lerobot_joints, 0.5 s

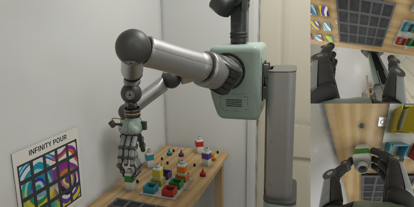R joints 79 2 -116 58 -61 5 -33, 577 -32 899, -1 0 -100, -100 -4 1, 39, tips 0 -29 145, 23 28 147, 0 28 147, -23 28 147. L joints 126 55 -131 134 -69 7 -107, 392 275 1125, 0 0 -100, 0 -100 0, 126, tips 0 76 145, 23 -74 147, 0 -74 147, -23 -74 147. Torso joints 907. Base. Camera -159 1394 1575, 37 -91 -20, -93 -37 -4
{"right_j1.pos": 79.1, "right_j2.pos": 2.4, "right_j3.pos": -116.4, "right_j4.pos": 58.3, "right_j5.pos": -61.4, "right_j6.pos": 4.5, "right_j7.pos": -33.0, "right_grip.pos": 31, "right_thumb_x.pos": 0.0, "right_thumb_y.pos": -28.7, "right_thumb_z.pos": 144.9, "right_index_x.pos": 23.0, "right_index_y.pos": 27.8, "right_index_z.pos": 146.7, "right_middle_x.pos": 0.0, "right_middle_y.pos": 28.1, "right_middle_z.pos": 146.6, "right_ring_x.pos": -23.0, "right_ring_y.pos": 27.9, "right_ring_z.pos": 146.8, "left_j1.pos": 125.9, "left_j2.pos": 55.1, "left_j3.pos": -131.4, "left_j4.pos": 133.6, "left_j5.pos": -68.9, "left_j6.pos": 6.9, "left_j7.pos": -107.4, "left_grip.pos": 100, "left_thumb_x.pos": 0.0, "left_thumb_y.pos": 75.7, "left_thumb_z.pos": 144.9, "left_index_x.pos": 23.0, "left_index_y.pos": -74.1, "left_index_z.pos": 146.5, "left_middle_x.pos": 0.0, "left_middle_y.pos": -74.1, "left_middle_z.pos": 146.5, "left_ring_x.pos": -23.0, "left_ring_y.pos": -74.1, "left_ring_z.pos": 146.5, "t1.pos": 907.5, "forward.pos": 0.0, "left.pos": 0.0, "turn_left.pos": 0.0}

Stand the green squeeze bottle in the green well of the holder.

{"right_j1.pos": 80.6, "right_j2.pos": 4.6, "right_j3.pos": -115.0, "right_j4.pos": 63.4, "right_j5.pos": -62.7, "right_j6.pos": 3.0, "right_j7.pos": -30.8, "right_grip.pos": 18, "right_thumb_x.pos": 0.0, "right_thumb_y.pos": -14.8, "right_thumb_z.pos": 140.9, "right_index_x.pos": 23.0, "right_index_y.pos": 20.0, "right_index_z.pos": 144.7, "right_middle_x.pos": 0.0, "right_middle_y.pos": 19.1, "right_middle_z.pos": 144.8, "right_ring_x.pos": -23.0, "right_ring_y.pos": 20.1, "right_ring_z.pos": 144.8, "left_j1.pos": 125.9, "left_j2.pos": 55.1, "left_j3.pos": -131.4, "left_j4.pos": 133.7, "left_j5.pos": -68.9, "left_j6.pos": 6.9, "left_j7.pos": -107.3, "left_grip.pos": 100, "left_thumb_x.pos": 0.0, "left_thumb_y.pos": 75.8, "left_thumb_z.pos": 144.9, "left_index_x.pos": 23.0, "left_index_y.pos": -74.1, "left_index_z.pos": 146.5, "left_middle_x.pos": 0.0, "left_middle_y.pos": -74.1, "left_middle_z.pos": 146.5, "left_ring_x.pos": -23.0, "left_ring_y.pos": -74.1, "left_ring_z.pos": 146.5, "t1.pos": 907.5, "forward.pos": 0.2, "left.pos": 0.1, "turn_left.pos": 0.0}
